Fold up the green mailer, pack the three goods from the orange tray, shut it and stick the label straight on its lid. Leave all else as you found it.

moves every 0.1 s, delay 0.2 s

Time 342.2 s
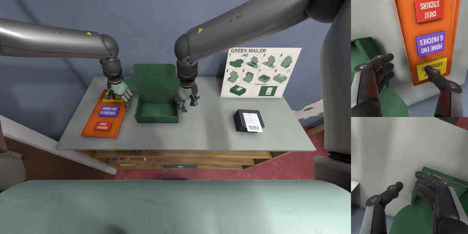C557 R519622349509600503409509458027t500477645i523521646m500521646r477521647e567508315 L424633367481598504409481538071t500545645i523456647m500456647r477456647e401526311 E500557

R522481487498483504500 L481508519496529497500e497517502
R519482487498485503500 L481507519497530497500e500518504
R511490492499491501500 L482507519497529496500e503518505
R504497497 L481508520497529496500e510518509
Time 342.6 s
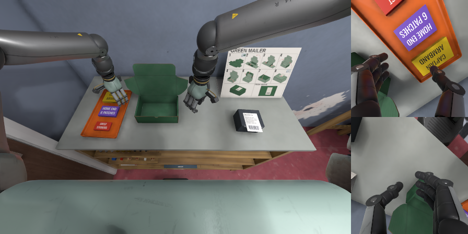C557 R528614343502600501424502435027t500477645i523521646m500521646r477521647e583504309 L415637376488599505434489574092t500556645i523445647m500445647r477445647e397533311 E500557

L481507521497529497500e516519512
L481508520497529497500e523522515
L483507518497527497500e532525518
L485506516498525498500e540528519
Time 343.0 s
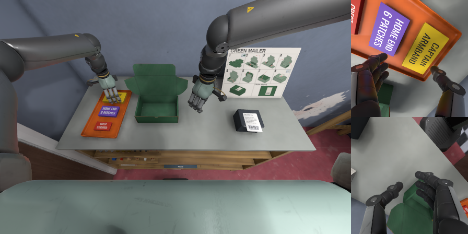C557 R531612342501600500429501429027t500477645i523521646m500521646r477521647e587502307 L407641386496600503471496596094t500557645i523445647m500445647r477445647e400540314 E500557

L491502509499516499500
L497499503
L500497499501501500500
hold
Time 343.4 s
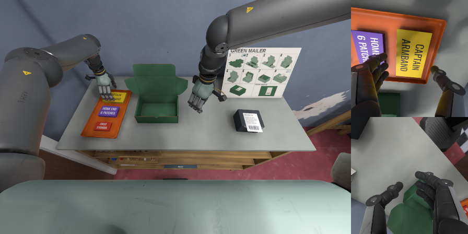C557 R530612341501600500429501429027t500477645i523521646m500521646r477521647e587502306 L401645392500600499505501600094t500557645i523445647m500445647r477445647e413550320 E500557

hold
hold
hold
hold
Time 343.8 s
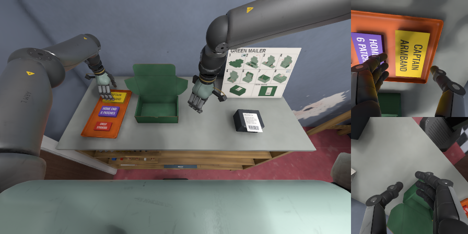C557 R531612342501600500429501429027t500477645i523521646m500521646r477521647e587502307 L400644393501600500506500600094t500557645i523445647m500445647r477445647e413550320 E500557

R501499498 L501499496
R502499497 L502498495
R503499498
hold
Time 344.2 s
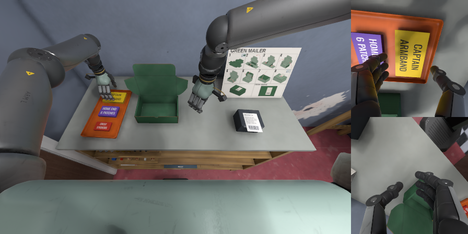C557 R531612341501600500429501429027t500477645i523521646m500521646r477521647e587502307 L400644393500600500506500600094t500557645i523445647m500445647r477445647e413550320 E500557

hold
hold
L499513497
L497524498500501500500
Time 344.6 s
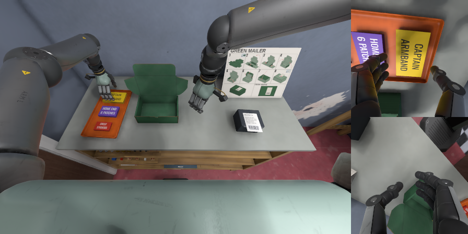C557 R531612341501600500429501429027t500477645i523521646m500521646r477521647e587502306 L401644392500600500506500600094t500557645i523445647m500445647r477445647e412549320 E500557

L499523498
L501515499
L501511498
L501511497
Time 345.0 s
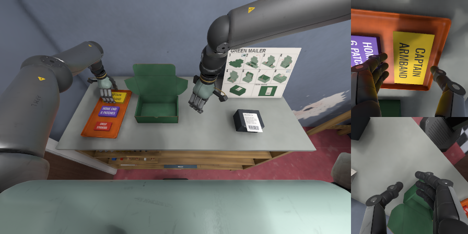C557 R531612341501600500429501429027t500477645i523521646m500521646r477521647e587502306 L400652392501600500507500600094t500557645i523445647m500445647r477445647e415556321 E500557

L501506497
hold
hold
hold
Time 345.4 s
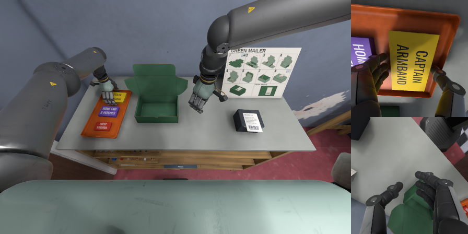C557 R531612341501600500429501429027t500477645i523521646m500521646r477521647e587502306 L400657392501600500507500600094t500557645i523445647m500445647r477445647e418560321 E500557

Lt500493500i500503500m500503500r500503500
Lt500492500i500504500m500504500r500505500
Li500504500m500505500
Lt500498500i500504500m500505500r500505500
Li500504500m500505500r500505500
Lt500505500i500505500m500499500r500505500
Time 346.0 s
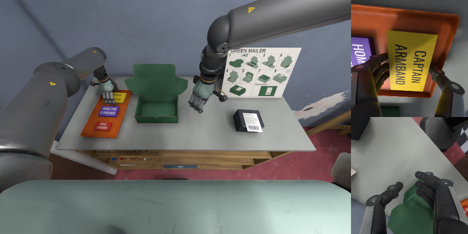C557 R531612341501600500429501429027t500477645i523521646m500521646r477521647e587502306 L400657392501600500507500600084t500550645i523448647m500448647r477448647e418560321 E500557

Li500505500m500499500r500499500
Li500505500
Li500505500r500498500
Li500500499
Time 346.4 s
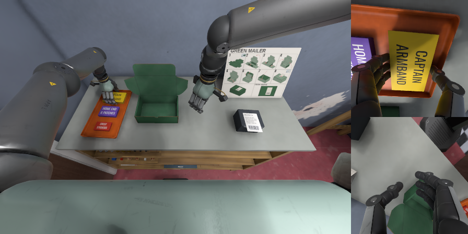C557 R531612341501600500429501429027t500477645i523521646m500521646r477521647e587502306 L400657393501600500507500600086t500554645i523452647m500450647r477452647e418560321 E500557

Lt500492500i500501500m500502500r500503500
Lt500487500i500503500m500504500r500505500
Lt500485500i500506500m500506500r500507500
Lt500488500i500508500
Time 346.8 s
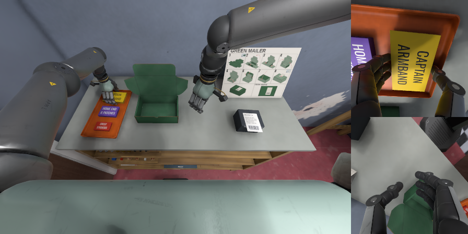C557 R531612341501600500429501429027t500477645i523521646m500521646r477521647e587502306 L400657393501600500507500600087t500555645i523454646m500450647r477450647e418560321 E500557

Li500510500m500505500r500507500
Lt500489500m500505500r500507500
hold
Lt500488500
hold
L501487497
L501466496
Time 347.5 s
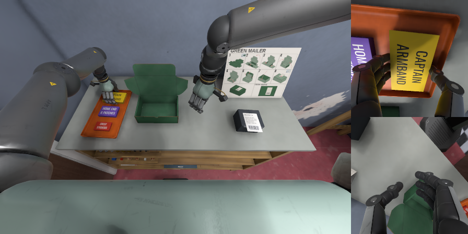C557 R531612341501600500429501429027t500477645i523521646m500521646r477521647e587502306 L400657392500600500507500600080t500551645i523454647m500453647r477453647e418560321 E500557

L503453491
R500499498 L508452483
L515465472499500500500
L522481462
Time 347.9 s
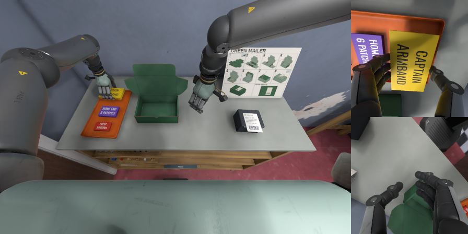C557 R531612341501600500429501429027t500477645i523521646m500521646r477521647e587502306 L401642391500600501507499600080t500551645i523454647m500453647r477453647e410549319 E500557

L526491457
L529493455
L530494454
L529494454e482491483
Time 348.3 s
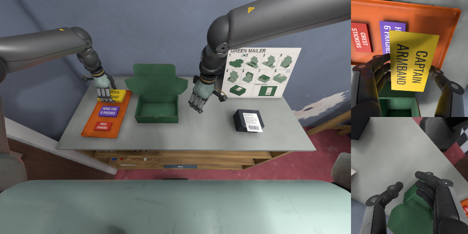C557 R531612341501600500429501429027t500477645i523521646m500521646r477521647e587502307 L410634376500600501506499600080t500551645i523454647m500453647r477453647e392539309 E500557

L529494454e488486486
L529494454e490490488
L528495462499499500500e495496494
L523497481499495500500e504499504
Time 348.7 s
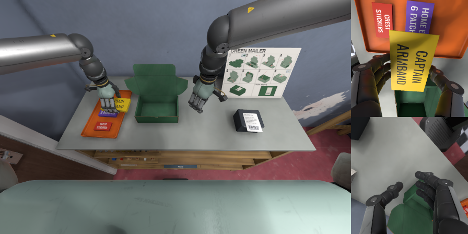C557 R531612341501600500429501429027t500477645i523521646m500521646r477521647e587502307 L422632356500600501506499600080t500551645i523454647m500453647r477453647e383534300 E500557

L527499498499494500500
L539500510
L548500515
L552500515e543494530
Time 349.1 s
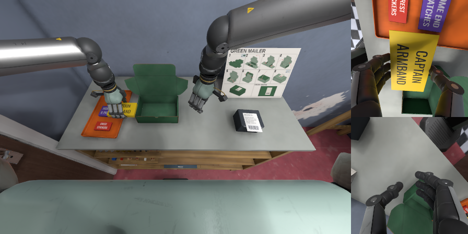C557 R531612342501600500429501429027t500477645i523521646m500521646r477521647e587502307 L434631350500600500500500600080t500551645i523454647m500453647r477453647e384533301 E500557

L551500514e545488526
L551499515
L550500515
L549504515
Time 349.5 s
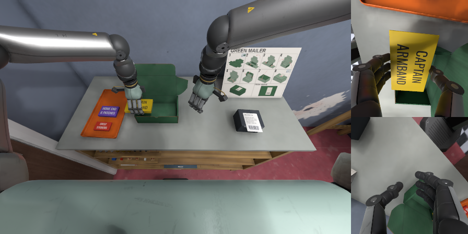C557 R531612341501600500429501429027t500477645i523521646m500521646r477521647e587502307 L456631357500600500500500600080t500551645i523454647m500453647r477453647e400531312 E500557

L541514513
L525532507
L509544503
L501545501
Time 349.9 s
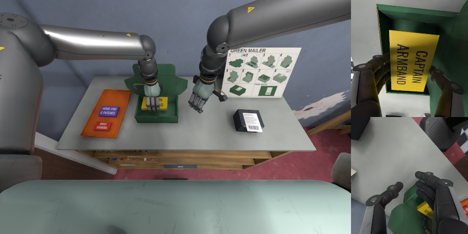C557 R531612341501600500429501429027t500477645i523521646m500521646r477521647e586502307 L475636363500600499500501600080t500551645i523454647m500453647r477453647e419533321 E500557

L499537500
L499527499
L500516499
L500506499
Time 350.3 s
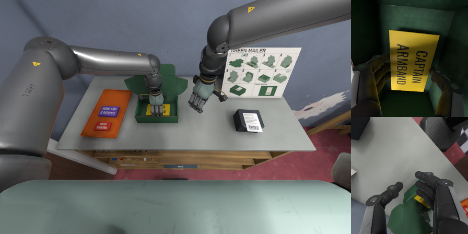C557 R531612341501600500429501429027t500477645i523521646m500521646r477521647e587502306 L476654364500600499500501600080t500551645i523454647m500453647r477453647e425545323 E500557

hold
hold
L500500500
hold
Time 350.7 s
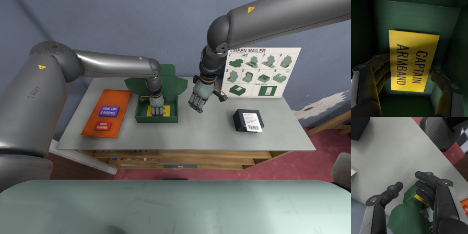C557 R531612342501600500429501429027t500477645i523521646m500521646r477521647e587502307 L476657364500600500500500600080t500551645i523454647m500453647r477453646e425548324 E500557

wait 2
Lt500489500i500508499r500505500
Lt500495500i500504500m500502500r500502500
L499501498t500501500i500500501m500499500r500499500
L499502498i500499500
Lt500501500m500499500
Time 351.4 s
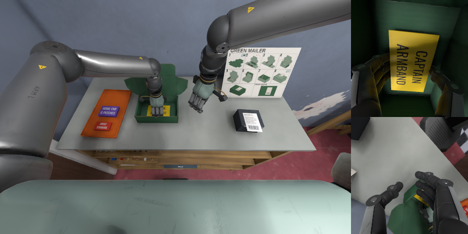C557 R531612341501600500429501429027t500477645i523521646m500521646r477521647e587502307 L476657364500600500500500600081t500551645i523453646m500453647r477452646e426548324 E500557

Li500499500m500499500r500499500
Lt500502500i500498500m500498500r500498500
Lt500505500i500494500m500494500r500494500
Li500493500m500493500r500494500
Lt500502500i500492500m500493500r500494500
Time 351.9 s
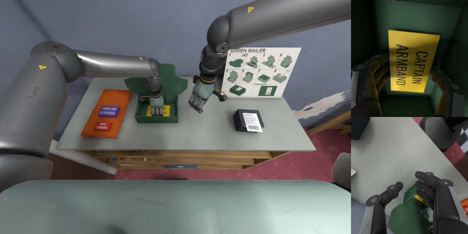C557 R531612341501600500429501429027t500477645i523521646m500521646r477521647e587502307 L476657364500600499500501600084t500553645i523452646m500452646r477451646e425548324 E500557

Li500494500m500495500r500496500
Lt500499500m500496500
hold
Li500501500m500498500
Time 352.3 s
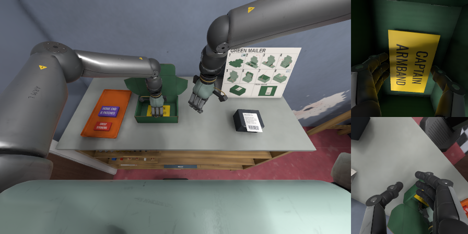C557 R531612341501600500429501429027t500477645i523521646m500521646r477521647e587502307 L476657364500600499500501600093t500556645i523445647m500446647r477445646e425548324 E500557

L499500498i500503500r500499500
L499485497m500499500
L499463497i500501500m500498500
L498449499501499500500t500497500i500501500m500502500r500502500
L494447498t500501500m500501500r500501500
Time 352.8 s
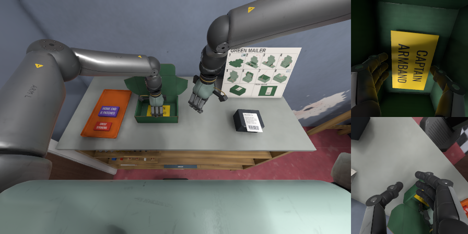C557 R531612341501600500429500429027t500477645i523521646m500521646r477521647e587502306 L476653363500600499500501600093t500555645i523446647m500444647r477445647e425547323 E500557

L481459498t500497500i500504500m500504500r500504500
L464476499t500500501i500501500m500501500r500501500
L452488499t500496500i500503500m500502500r500503500e468490487
L448494499t500499500m500502500e467492485
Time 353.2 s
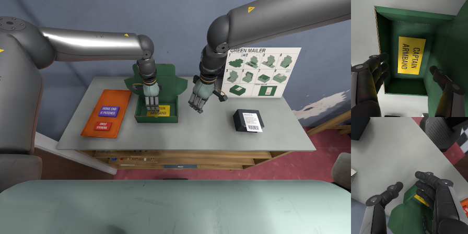C557 R531612341500600500429500429027t500477645i523521646m500521646r477521647e586502307 L470634364500600500500500600090t500554645i523447647m500446647r477447646e418535321 E500557

L448496498t500501500i500501500m500501500r500501500
L449496498t500496500i500503500m500504500r500503500
L449497498t500499500i500501500m500502500r500501500
L449500498t500498500i500502500r500502500
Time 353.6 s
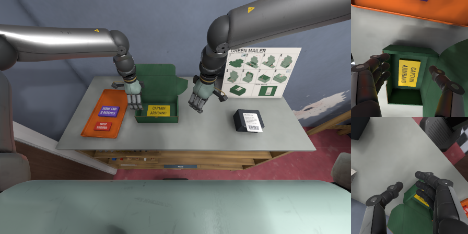C557 R531612341501600500429501429027t500477645i523521646m500521646r477521647e587502307 L448631364500600500500500600088t500553645i523449646m500447647r477448646e403531314 E500557

L450507498500501500500t500501500i500499500r500500501
L451513499500502500500r500500501
L452517499500503500500r500499500e485506489
L453519499500503500500e487506490
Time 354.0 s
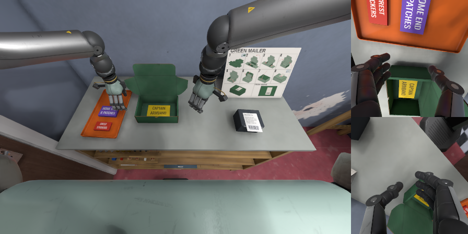C557 R531612341501600500429501429027t500477645i523521646m500521646r477521647e587502307 L426633364501600500501500600085t500552645i523450646m500449647r477450647e390532306 E500557

L453519499500502501500e488510491
L454519498500502501500e488517492
L469513498e491516494
L487505499501501500500r500501500e496510498
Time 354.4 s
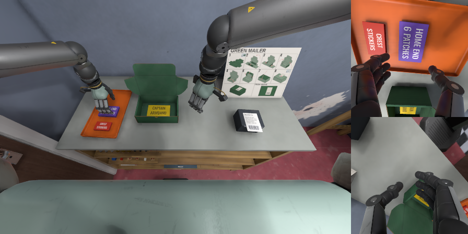C557 R531611341501600500429501429027t500477645i523521646m500521646r477521647e587502307 L405641364500600500505500600085t500552645i523450646m500449647r477449647e383535301 E500557

Le500504501
L502498499
hold
hold
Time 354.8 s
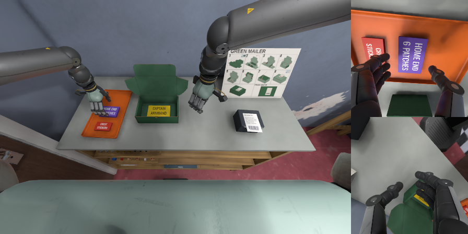C557 R531612341501600500429501429027t500477645i523521646m500521646r477521647e587502307 L399645363501600500506500600085t500552645i523450646m500449647r477449647e380541298 E500557

hold
hold
hold
L501498500
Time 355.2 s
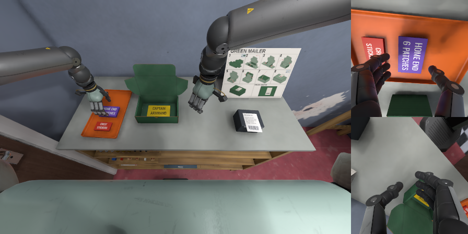C557 R531612341501600500429501429027t500477645i523521646m500521646r477521647e587502307 L399645363501600500506500600085t500552645i523450646m500449647r477450647e380541298 E500557

L501498501
hold
L501499499
hold
L500503499
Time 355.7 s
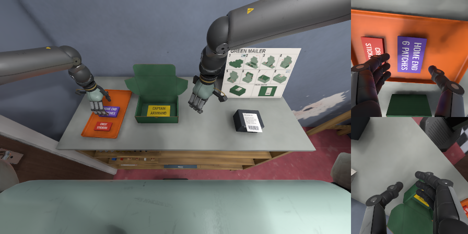C557 R531612341501600500429501429027t500477645i523521646m500521646r477521647e587502307 L399645364501600500506500600085t500552645i523450646m500449647r477450647e380541299 E500557

L499515501
L498523503500501500500
L498521502
L500515500
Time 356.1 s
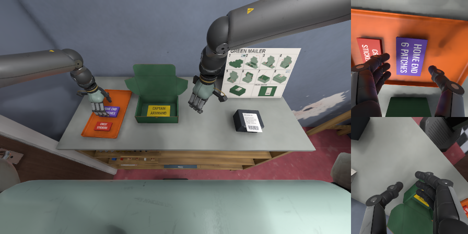C557 R531612342501600500429501429027t500477645i523521646m500521646r477521647e587502307 L399649365501600500506500600085t500552645i523450646m500449647r477450647e381542300 E500557

L501512499
L501510498
hold
L501501499
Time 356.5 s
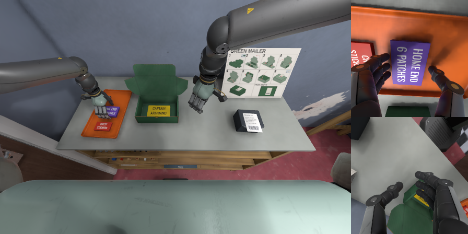C557 R531612341501600500429501429027t500477645i523521646m500521646r477521647e587502307 L398656365501600500507500600085t500552645i523450646m500449647r477450647e383546301 E500557

hold
L501499499
Lt500498500i500503500m500503500r500502500
Lt500495500i500505500m500505500r500505500
Li500506500m500505500
Li500506500m500505500r500505500
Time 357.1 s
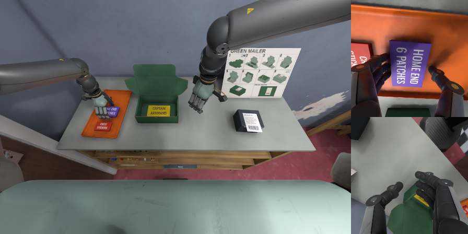C557 R531612341501600500429501429027t500477645i523521646m500521646r477521647e587502307 L398657365501600500507500600085t500552645i523449646m500449646r477450647e383547302 E500557

Li500505500m500505500r500505500
Lt500498500i500505500m500505500r500505500
Lt500498500i500505500m500505500r500505500
Lt500501500i500505500m500505500r500505500
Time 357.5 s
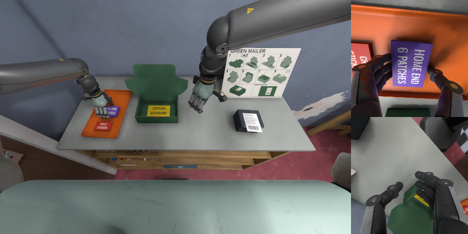C557 R531612341501600500429501429027t500477645i523521646m500521646r477521647e587502307 L398657365501600500507500600075t500548645i523455646m500455646r477455647e383547302 E500557

Li500501500m500501500r500501500
Lt500496500i500501500m500501500r500501500
Lt500490500i500502500m500502500r500502500
Lt500486499i500505500m500505500r500504500
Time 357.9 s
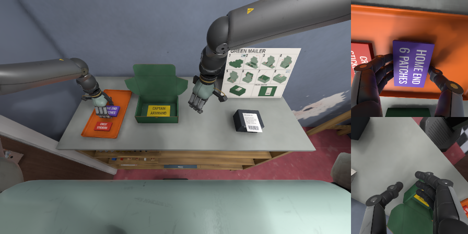C557 R531612341501600500429501429027t500477645i523521646m500521646r477521647e587502307 L398657365501600500507500600073t500549645i523458646m500458646r477458647e383547302 E500557

Lt500488499r500505500
Lt500488499i500507500m500507500r500507500
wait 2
L503479499
L507459499
L521457498500499500500
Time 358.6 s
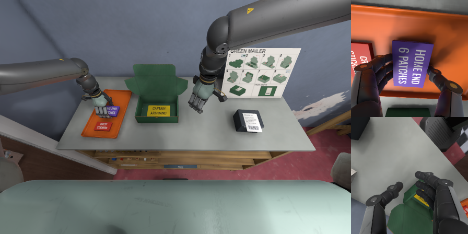C557 R531612341501600500429501429027t500477645i523521646m500521646r477521647e587502307 L398657365501600500507500600070t500546645i523459647m500458647r477458647e383547302 E500557

L535467497500497500500e509483506
L544473499500497501500
L547477499500497501500
L547481498499497500500
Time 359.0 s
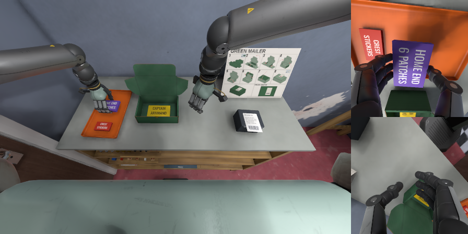C557 R531612341501600500429501429027t500477645i523521646m500521646r477521647e587502307 L406641365501600500505500600070t500546645i523459647m500459647r477458647e383539301 E500557

L547484498499497500500
L549490498
L551495498
L551498498e529499519
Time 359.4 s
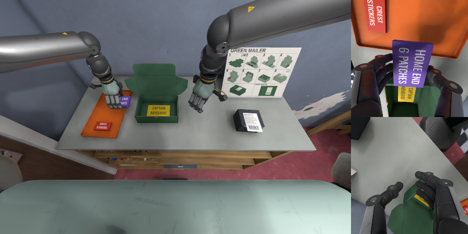C557 R531611341501600500429501429027t500477645i523521646m500521646r477521647e587502306 L426633365500600500500500600070t500546645i523459647m500459647r477458647e389535306 E500557

L551498499e532498519
L551499499e536493518
L550499498e537492516
L550499498e538497515
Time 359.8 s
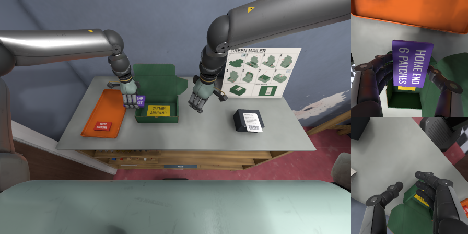C557 R531612341501600500429501429027t500477645i523521646m500521646r477521647e587502307 L448632364500600500500500600070t500546645i523459647m500459647r477458647e401534313 E500557

L549502498
L537517500
L523532501
L510539500501500499500
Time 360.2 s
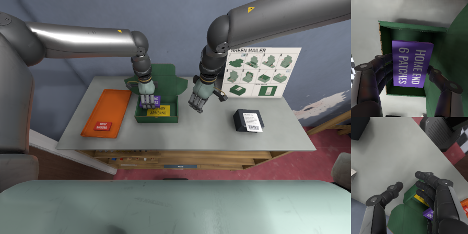C557 R531612341501600500429501429027t500477645i523521646m500521646r477521647e587502307 L470632364500600499500501600070t500546645i523459647m500459647r477458647e417532320 E500557

L502537500
L499528499
L499517499
L500508498
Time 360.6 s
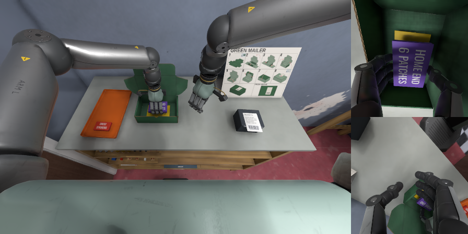C557 R531612341501600500429501429027t500477645i523521646m500521646r477521647e587502306 L476648364500600500500500600070t500546645i523459647m500459647r477458647e423542323 E500557

hold
hold
hold
Lt500494500i500503500m500503500r500503500
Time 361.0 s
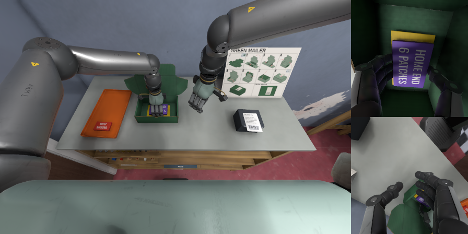C557 R531611341501600500429501429027t500477645i523521646m500521646r477521647e587502307 L476652364501600500500500600070t500546645i523459647m500459647r477458647e424545323 E500557

L500501499t500499500i500500501m500500501r500501500
Lt500501500i500499500m500499500r500499500
Lr500499500
Lt500501500i500499500m500499500r500499500
Lt500501500i500499500m500498500r500498500
Lt500504500i500495500m500495500r500495500
Lt500505500i500495500m500494500r500495500
Lt500503500i500495500r500495500
Lt500501500i500498500m500499500r500498500
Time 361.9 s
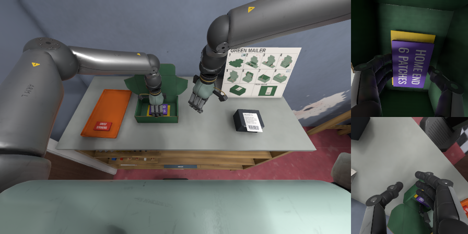C557 R531612341501600500429501429027t500477645i523521646m500521646r477521647e587502307 L476653364501600500500500600075t500549645i523456647m500456647r477456647e424546323 E500557

Lt500499500i500499500m500499500r500499500
hold
L499486499t500499500
L499464499
L493451499t500496500i500503500m500503500r500503500
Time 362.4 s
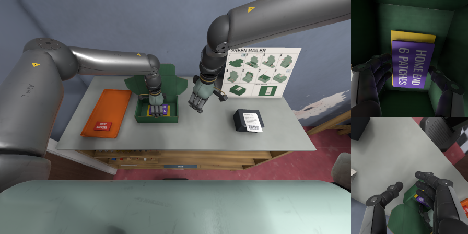C557 R531612341501600500429501429027t500477645i523521646m500521646r477521647e587502306 L476653364501600500500500600082t500551645i523452647m500452647r477452647e424546323 E500557

L483453498t500494500i500504500m500504500r500505500
L468467498t500495500i500504500m500504500
L455483498i500505500m500505500r500505500
L447494499t500498500i500504500m500505500r500504500
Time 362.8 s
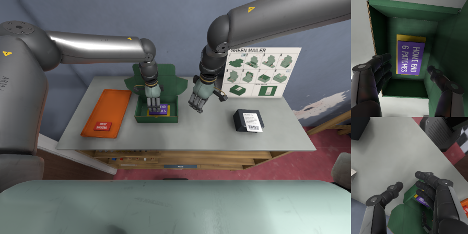C557 R531612341501600500429500429027t500477645i523521646m500521646r477521647e587502306 L473636364501600501500499600077t500548645i523454647m500453647r477454647e418536321 E500557

L445497499t500498500
L446496498t500497500i500502500
L446497497t500498500r500501500
L448500492t500494500i500503500m500503500r500504500
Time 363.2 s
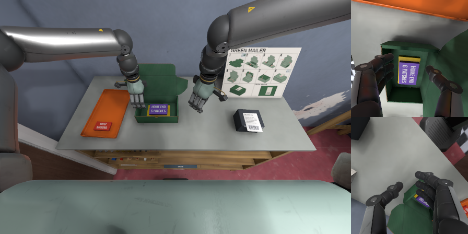C557 R531612341501600500429501429027t500477645i523521646m500521646r477521647e587502306 L452631364501600500500500600069t500545645i523458647m500458647r477459647e403533314 E500557

L451506484500501501500t500499500i500500499m500500499r500501500e470501478
L454511475500502501500t500499500e469503475
L458514470500502500500i500499500m500499500e468507472
L459516467500502500500r500499500
